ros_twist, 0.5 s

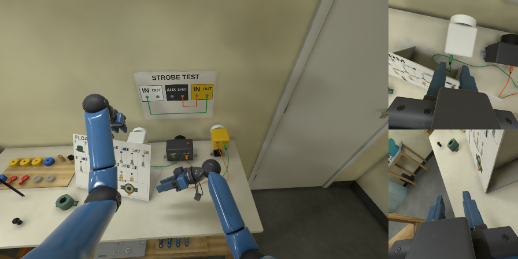R 475 112 203, -3 90 -43, 84 -21 -50, 34. L 705 308 324, 44 1 -90, 0 -100 -1, 27. Base. Camera 114 -4 841, 74 -4 -67, -5 -100 0

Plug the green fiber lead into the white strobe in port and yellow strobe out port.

finished: true
